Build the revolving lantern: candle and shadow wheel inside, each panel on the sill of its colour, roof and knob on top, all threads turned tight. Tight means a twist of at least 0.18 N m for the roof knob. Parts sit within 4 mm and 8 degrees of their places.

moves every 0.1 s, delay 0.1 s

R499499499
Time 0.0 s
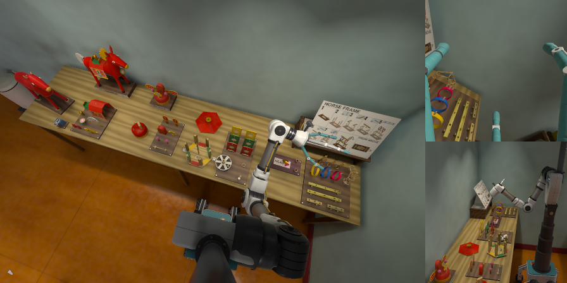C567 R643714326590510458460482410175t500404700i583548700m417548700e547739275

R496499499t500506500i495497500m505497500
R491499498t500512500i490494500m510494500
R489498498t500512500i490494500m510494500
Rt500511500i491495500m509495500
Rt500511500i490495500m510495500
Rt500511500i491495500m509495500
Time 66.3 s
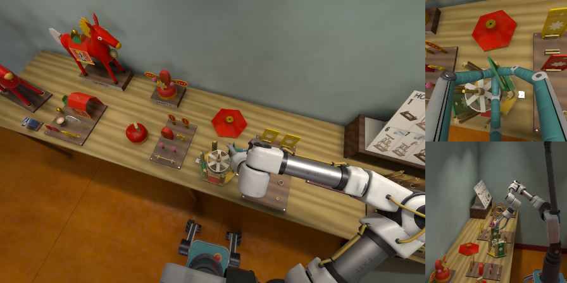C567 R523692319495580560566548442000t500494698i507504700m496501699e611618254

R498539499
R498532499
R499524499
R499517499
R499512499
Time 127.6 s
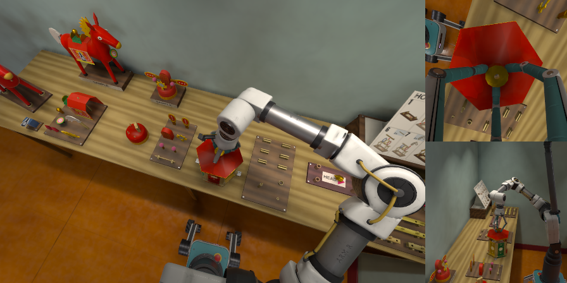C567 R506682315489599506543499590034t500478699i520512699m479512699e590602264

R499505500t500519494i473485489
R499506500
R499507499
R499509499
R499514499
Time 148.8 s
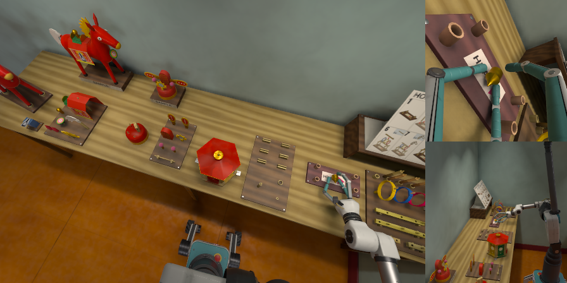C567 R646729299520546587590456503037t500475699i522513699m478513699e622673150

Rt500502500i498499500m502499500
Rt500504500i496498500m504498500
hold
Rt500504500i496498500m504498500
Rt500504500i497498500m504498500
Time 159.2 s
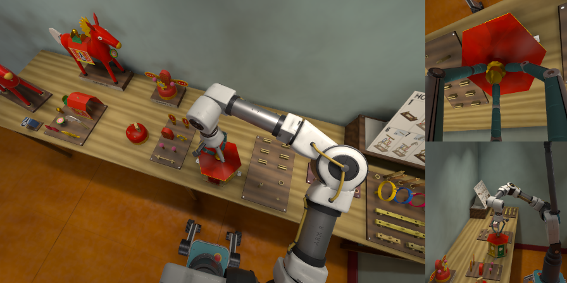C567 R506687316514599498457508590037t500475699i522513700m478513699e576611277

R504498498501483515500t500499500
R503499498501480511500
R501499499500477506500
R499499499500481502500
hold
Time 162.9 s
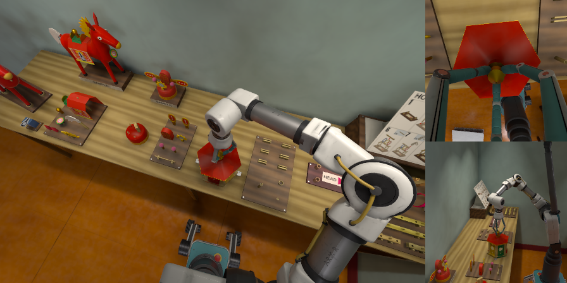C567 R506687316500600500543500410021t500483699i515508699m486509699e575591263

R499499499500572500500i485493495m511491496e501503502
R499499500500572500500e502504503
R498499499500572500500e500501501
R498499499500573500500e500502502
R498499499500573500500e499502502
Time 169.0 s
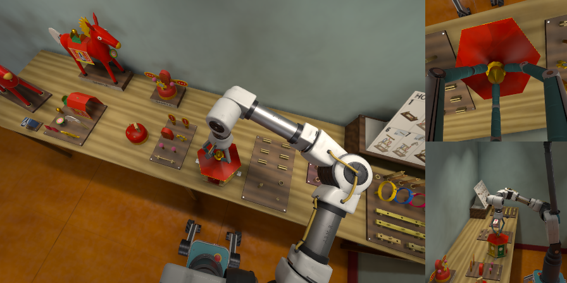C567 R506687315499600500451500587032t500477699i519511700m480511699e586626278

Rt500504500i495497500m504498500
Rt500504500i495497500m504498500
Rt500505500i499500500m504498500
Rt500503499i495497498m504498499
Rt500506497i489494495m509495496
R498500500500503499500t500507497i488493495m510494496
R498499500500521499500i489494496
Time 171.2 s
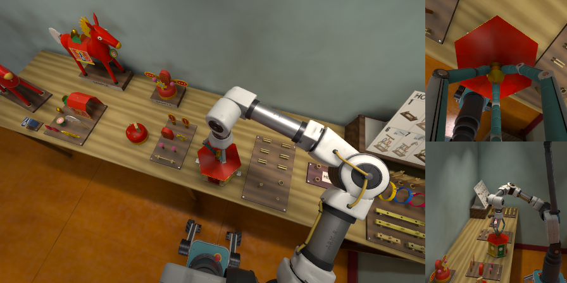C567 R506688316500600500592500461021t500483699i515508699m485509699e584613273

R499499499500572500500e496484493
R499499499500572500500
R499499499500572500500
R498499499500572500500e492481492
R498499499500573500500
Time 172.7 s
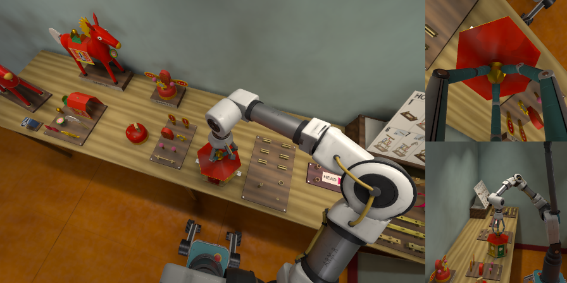C567 R506688316500600500402500518021t500483699i515508699m485508699e573589262

hold
R499499500500513500500t500508498i488494496m511494496
Rt500506498i490495496m509496497
hold
hold
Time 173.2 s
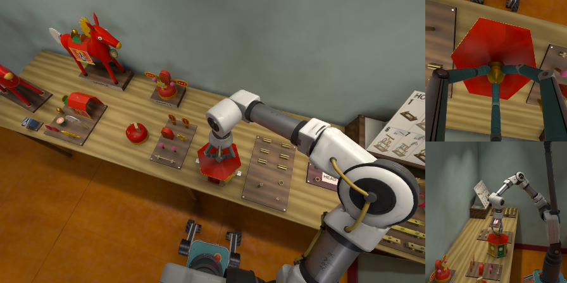C567 R506688316499600500419500559022t500482699i515508699m485508699e569585260

Rt500505499i492496498m507497498
Rt500502500i497499500m502499500
Rt500499500i501500500m499500500
Rt500499500i501501500m499501500
Rt500498500i501501500m498501500
Rt500498500i502501500m498501500
Rt500497500i502502500m497502500
Rt500498500i503502500
Ri503502500
Rt500499500m499501500
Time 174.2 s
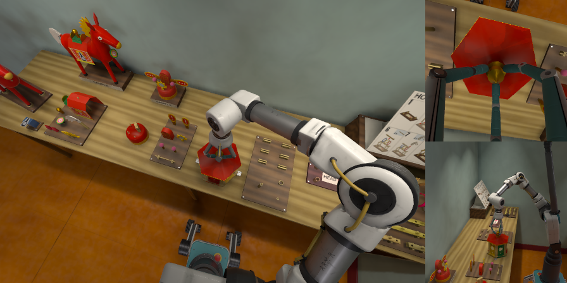C567 R506688316500600500419500559032t500477699i520511700m480511699e570585260

R499499499500496500500
R499499499500478500500
R499499499500457500500
R499499499500441500500
R499499500500433500500
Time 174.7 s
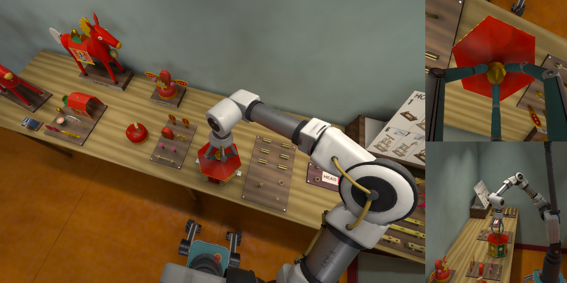C567 R506688316499600500404500528034t500477699i521512700m479512699e573588262

R499499500501430500500
R499499499501429500500
R499499499500429500500e513524513
R498499499500428499500
R498499500500428499500
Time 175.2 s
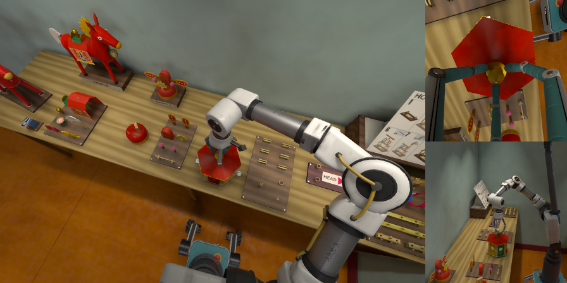C567 R506688316500600499422499437034t500477699i521512700m479512699e579597266

R499499499500428500500e510521510
R499499499500428500500
R499498499500428500500
R499499499501428500500
R499499500501429500500
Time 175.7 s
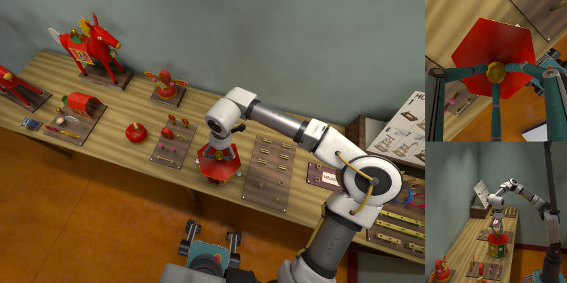C567 R506687315500600500499500400034t500477699i521512700m479512699e581603269

R499499499500429500500e508520508
R499499499500428500500
R498499499500428500500
R499499499500428500500e504517507
R499499500500428500500
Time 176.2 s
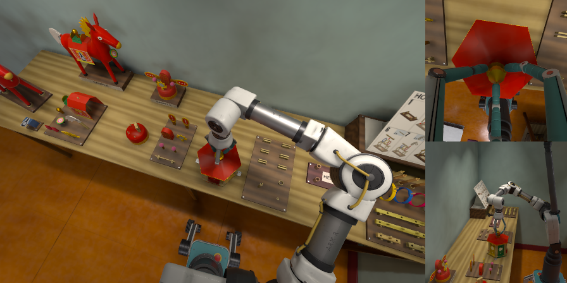C567 R506688316500600500587500451034t500477699i521512700m479512699e584613273

R499499500500428500500
R499499499500428500500
R499500499500428500500e504516505
R499499499500428500500
R499499499501428500500
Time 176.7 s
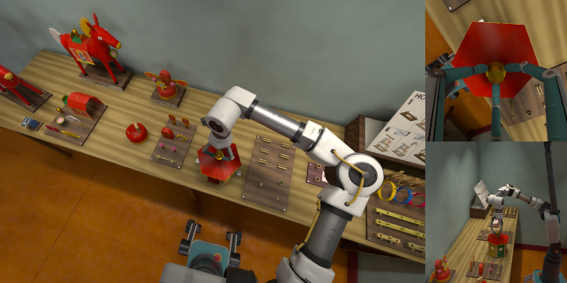C567 R506688316500600500590500544034t500477699i521512700m479512699e585619275

R499499499501428500500
R499499499500428500500
R499499499500428500500e501515505
R498499499500428499500
R498499499500428500500
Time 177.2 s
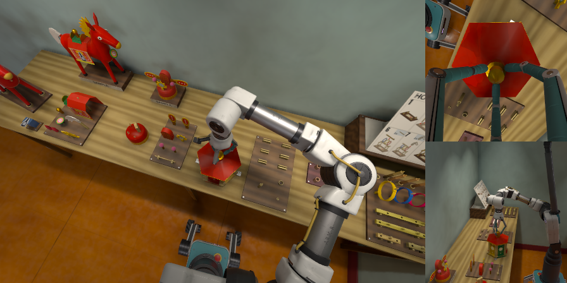C567 R506688316499600500514500599034t500477699i521512700m479512699e586624277

R498499499500432500500e500512504
R499499499500450500500
R499499500
hold
Rt500502500i497498499m502499500
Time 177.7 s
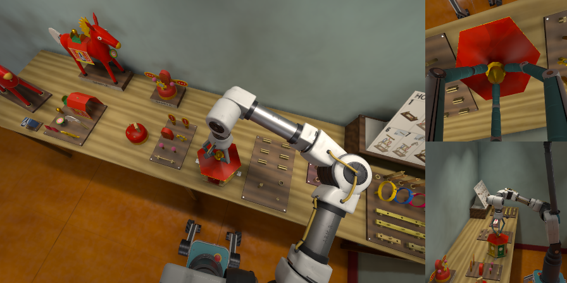C567 R506687315499600500454500589034t500477699i521512700m479512699e586627278

Rt500504500i495497499m504498500
Rt500504500i495497500
Rt500504500i496498500m504498500
Rt500504500i496498500m504498500
Rt500499500i496498500m504498500
Rt500502499i497498499m503498499
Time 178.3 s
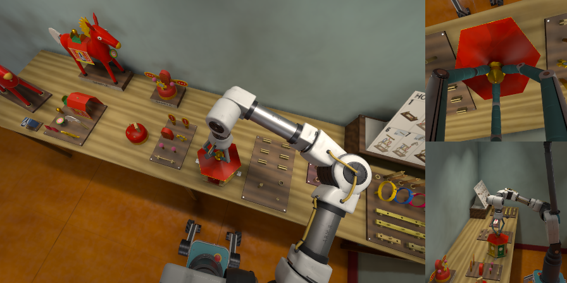C567 R506688316499600500452500588022t500482699i515508699m485509699e586627278

Rt500506498i492495497m508495497
Rt500511497i487493495m513493495
Rt500511497i486492495m513492495
R499499499500503500500
R499499499500521500500
R499499499500542500500
R499499499500559499500e500491497
R499499499500567499500
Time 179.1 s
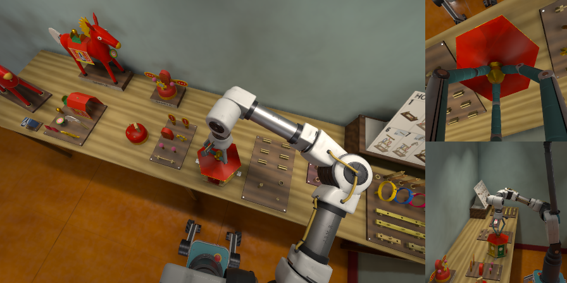C567 R506688315500600500485500599021t500482699i514508699m485509699e586626278

R499499499500571500500
R499499499500572500500e501488495
R499499499500572500500
R499499499500572500500
R498499499500572500500e499486495
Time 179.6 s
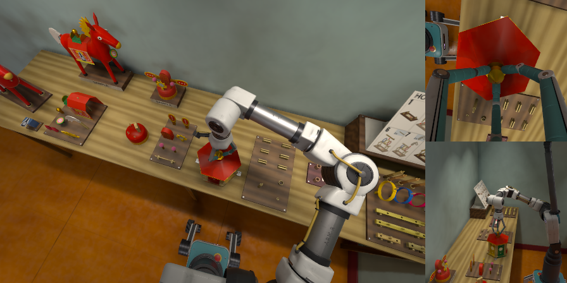C567 R506688316500600500572500569021t500483699i514508699m485509699e586621276

R499499499500572500500
R498499499500572500500
R498499499500572500500
R498499499500572500500e498485494
R498499499500572500500
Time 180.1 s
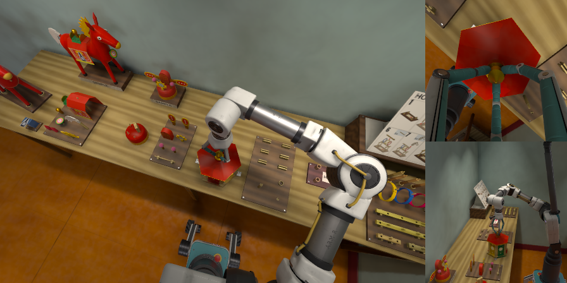C567 R506688315500600500598500479021t500483699i514508699m485509699e585614274

R498499499500573499500
R498499499500573500500
R499499499500572500500e496484493
R499499499500572500500
R499499499500572500500
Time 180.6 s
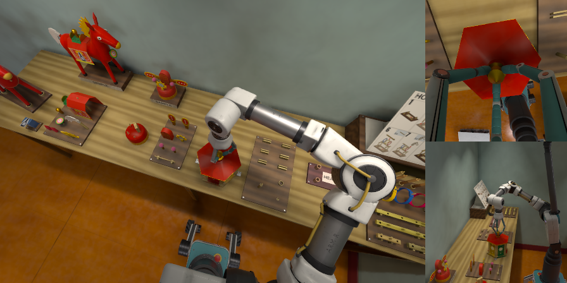C567 R506688315500600500546500411021t500483699i515508699m485509699e583609272

R498499500500572500500
R498499500500572500500e492481492
R498499500500572499500
R498499500500573499500
R499499500500573500500
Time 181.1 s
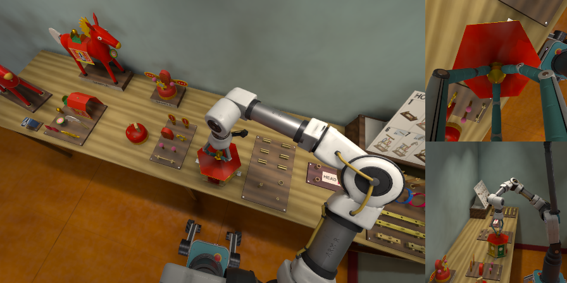C567 R506688316500600500452500412021t500483699i515508699m486509699e580602269

R499499500500572500500
R499499499500572500500t500509497i485493494m511491495e489480489
R499499499500572500500
R499499499500572500500
R499499500500572500500
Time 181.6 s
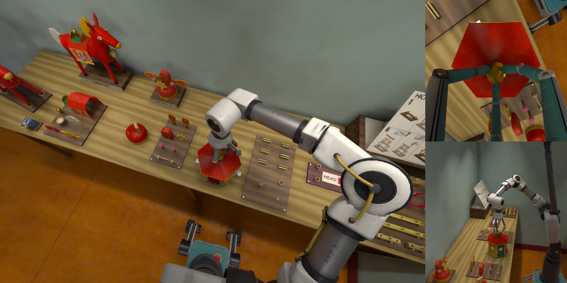C567 R506688316500600499400500491021t500482699i514508699m485508699e576593264

R499499500500569500500
R499498500500551500500
hold
hold
hold
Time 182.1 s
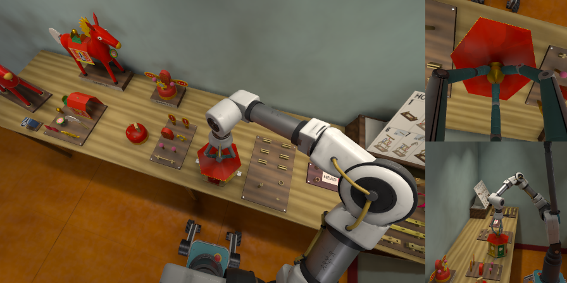C567 R506688316499600499420500559021t500482699i514508699m485508699e571586260

hold
Ri487492495m513493495
Rt500507498i490494497m510495497
Rt500502499i497498499m503498499
Rt500499500i500501500m499500500
R499499499t500499500i501501500m499500500
Rt500498500i501501500m498501500
Rt500498500i502501500m498501500
Rt500497500m497501500
Rt500498500i503502500m497502500
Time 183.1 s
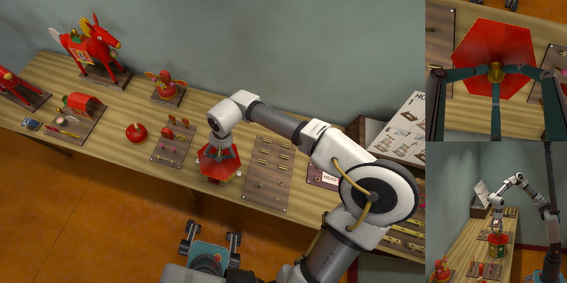C567 R506688316499600500420500560029t500478699i517510700m482510699e571586260

Ri503502500
Rt500499500
R499499499500497499500
R499499499500479499500i501500500
R499499499500458500500m500501500e511513508
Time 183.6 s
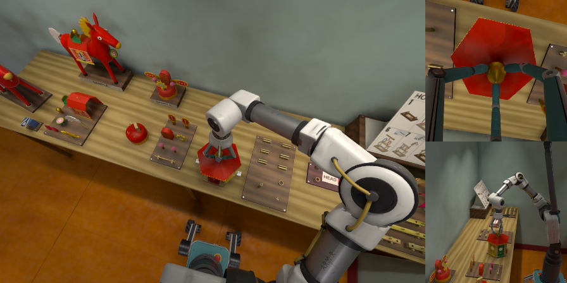C567 R506688316500600500417500556034t500476699i520512700m480511699e571586260

R499499500500441500500
R499499499500432500500
R498499499501429500500
R499499499500428500500
R499499499500428500500
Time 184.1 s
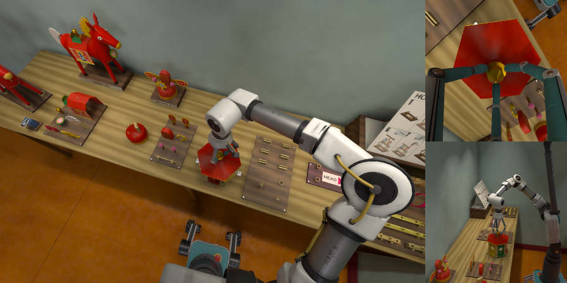C567 R506688316500600500404500473034t500476699i521512700m480512699e577594265

R499499500500428500500e512523512
R499499500500428500500
R499499499501428500500
R499499499501428500500
R499499499500428500500
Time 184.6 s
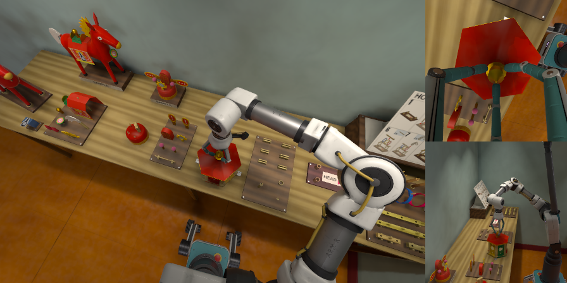C567 R506688316500600500460500408034t500476699i521512700m480512699e581601268

R499499499500428500500e508521509
R498499499500428499500
R498499500501428500500
R499499499500427500500
R499499499500427500500e505517507
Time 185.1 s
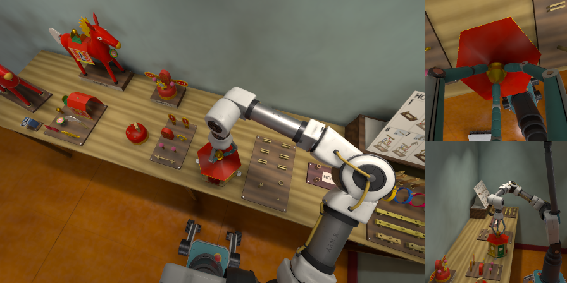C567 R506688316500600500561500421034t500476699i521512700m480512699e584611273

R499499499500428500500
R499499499500428500500
R499499499500428500500
R499499500500428500500e504518506
R499499500500428500500
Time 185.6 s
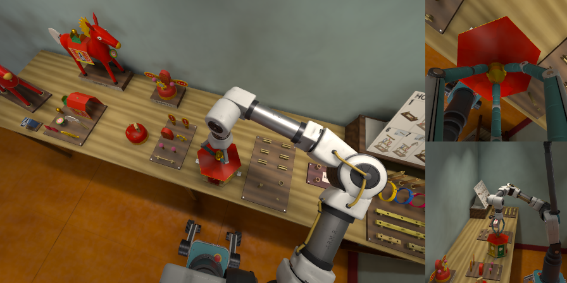C567 R506688315500600500600500507034t500476699i521512700m480512699e585617275

R499499499500427500500
R499500499500427500500e502515505
R499499499500427500500
R499499499501428500500
R498499499501428500500
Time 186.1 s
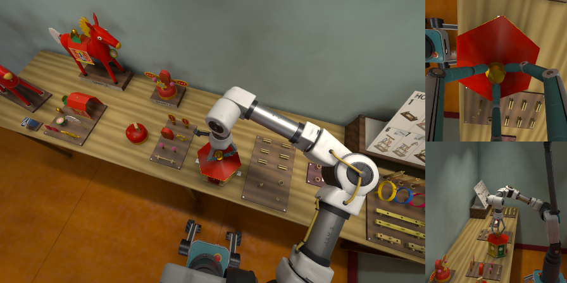C567 R506688316500600500558500582034t500476699i521512700m480512699e586621276

R499499499500428500500e501513504
R499499500500428500500
R499499499500431500500
R499499499500449500500
hold
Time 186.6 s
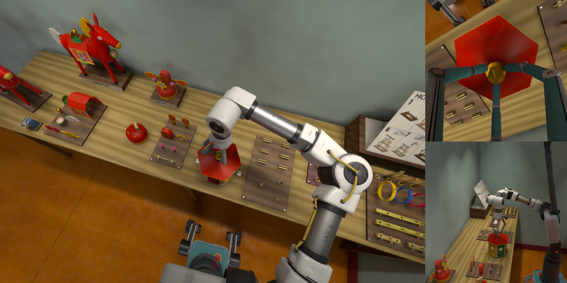C567 R506688316499600500460500592034t500476699i521512700m480512699e586627278

hold
Rt500501501i497499500m502499500
Rt500504501i495498500m504497500
Rt500504500i495498500
Rt500506500i496497500m504497500
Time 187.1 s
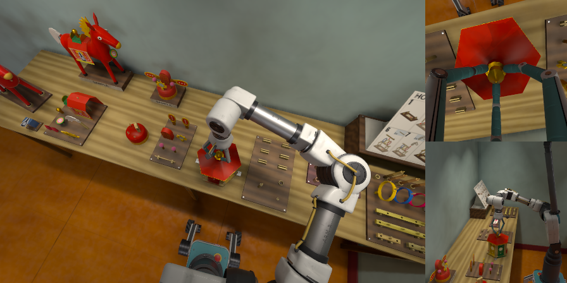C567 R506688316499600500451500587026t500480700i516510700m483510699e586628278

Rt500506500i496497500m504498500
Rt500501500i499499500m504498500
Rt500504498i494496498m506497498
Rt500511496i485491494m514492495
Rt500517494i479488491m519489492
Rt500513496i484490494m515491494
R499499499500503500500i484490494
R498499499500522500500m516491494
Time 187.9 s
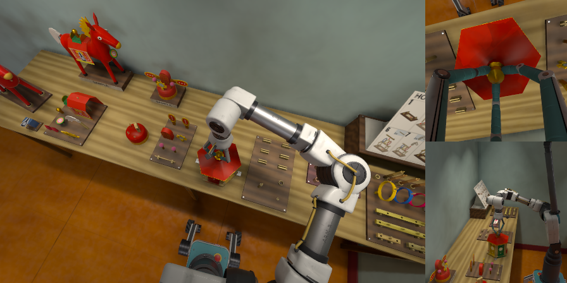C567 R506688316499600500451500587021t500483699i514509699m485508699e586628278

R498499499500543499500i483490493e500493498
R498499499500560499500t500513496m516490493
R498499499500569500500i482490493m517490493
R499499499500572500500e502489495
R499499499500573500500t500515495i480488492m520489492
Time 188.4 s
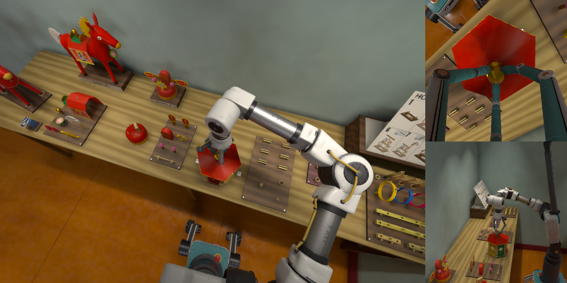C567 R506688315500600500513500599021t500483699i514509699m485508699e586624277

R499499499500574500500t500517494i478487491m522487491
R498499499500574500500e500487495
R499499499500574500500
R499499500500574500500
R499499499500574500500
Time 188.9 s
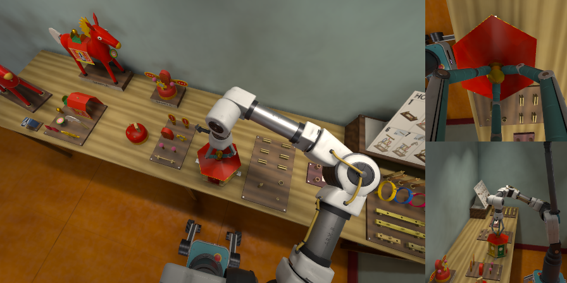C567 R506688316500600500590500543020t500483699i514509699m486509699e585619276

R499499500500574500500e498486495
R498499499500574500500
R498499499500574499500
R499499499500574500500
R499499499500574500500e497482492
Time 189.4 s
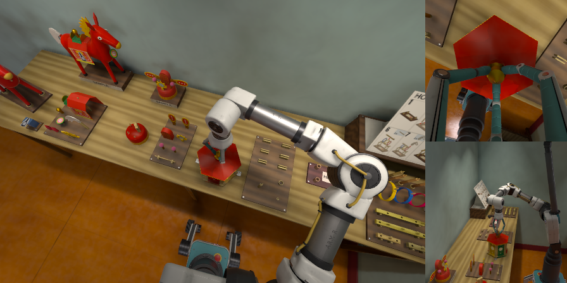C567 R506688316500600500585500447020t500484699i514509699m486509699e584613273

R499499499500574500500
R499498499500574500500i477487490m521486490
R499499499500574499500
R499499499500574500500e493480491
R498498499500574500500
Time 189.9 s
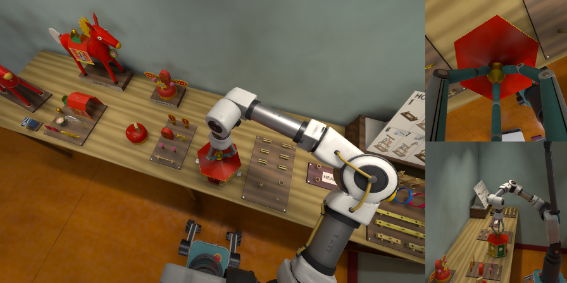C567 R506688315500600500512500401020t500483699i514509699m486509699e583607271

R498499500500570500500
R499499500500551500500
R499498500500530500500
Ri475490490m519484491
hold
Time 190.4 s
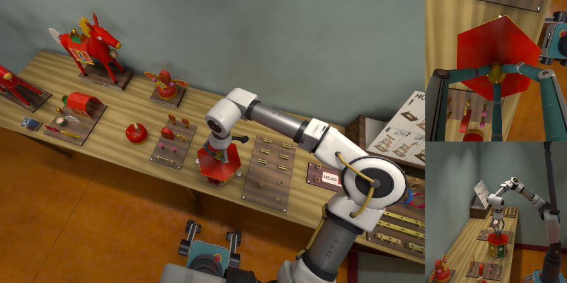C567 R506688316500600500434500424020t500483699i516507699m487510699e580599267

hold
Ri474491490m518483491
R499499499500504499500
R499499499500523499500
R499499499500545500500
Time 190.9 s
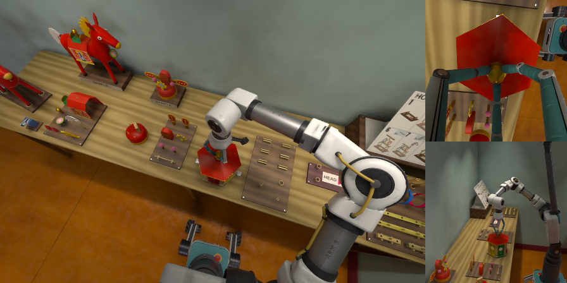C567 R506688315500600500432500426020t500483699i515508699m487509699e580599267

R499498499500562500500
R499498499500570500500e488479489
R499498499500574500500
R499498499500571500500i474492490m518482491
R499498499500553500500
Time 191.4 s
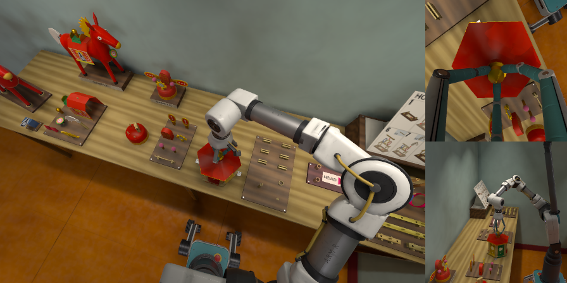C567 R506688316500600499400500492020t500483699i516507699m487510699e576593264

R499499498500531500500i472496490m515479491
R498498498i470498490m513477492
Ri469499490m511475492
Rt501516495i469500490m511474491
hold
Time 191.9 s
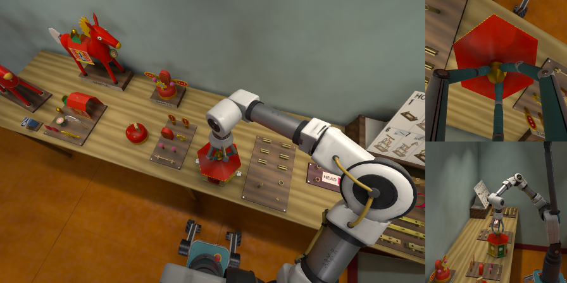C567 R506688316500600500407500537020t500483699i517504699m489512699e573589262

Rt501512496i480495493m513485493
Rt500504499i492500498m503493498
Rt500499500i500501500m499500500
Rt500499500i501502500m498500500
Rt500499500i501502500m498500500
Rt500498500i502502500m498500500
Rt500495500i505505500m493502500
Rt500494500i504506500m492501500
Rt500496500i502506500m493499500
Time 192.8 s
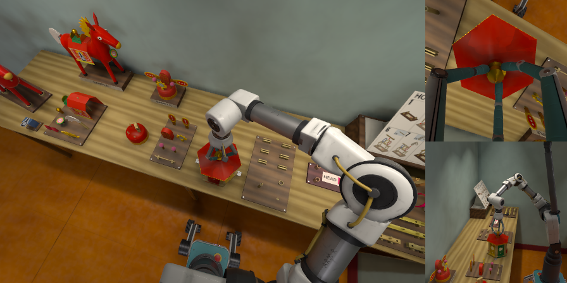C567 R506688316499600500407500538032t500477699i522507699m484515699e573589262

Rt500499500
R499498499
R499493499
R499485499t500496500i503502500m496501500
R499474499t500491500i507505500m492504500
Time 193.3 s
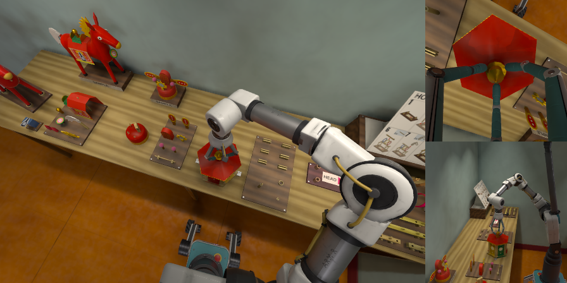C567 R506687316499600500407500538038t500475699i523512699m479513699e573588261

R501465499t500490500i508506500m491505500
R509462497501500502500i506504500
R519463494501500504500
R534468491502500507500
R545475488502500509500e563516472
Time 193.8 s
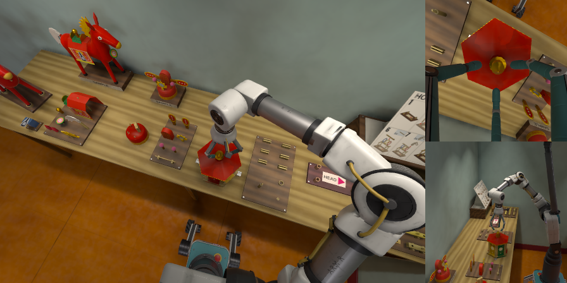C567 R510674315497600501407497538059t500464699i531518699m469518699e580585254

R548482488502500510500e566523472
R545488488502500510500
R534493491501500507500
R523495493501500505500
R512497496
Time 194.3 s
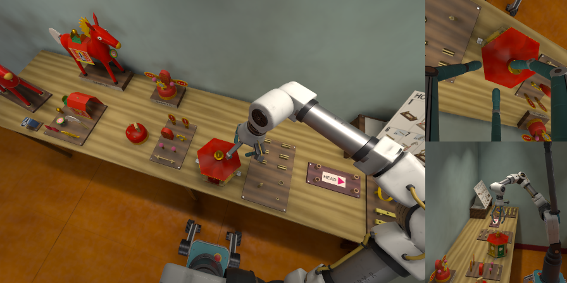C567 R525669311484599504409484537059t500464699i531518699m469518699e600592245

hold
hold
hold
hold
hold
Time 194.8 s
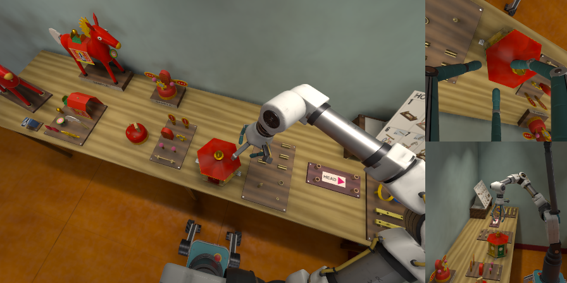C567 R527668311483598504409483537059t500464699i531518699m469518699e601593243

hold
hold
hold
hold
hold
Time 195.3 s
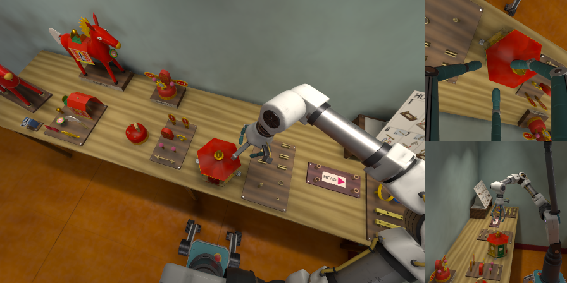C567 R528668311483598504409483537059t500464699i531518699m469518699e602593243

done
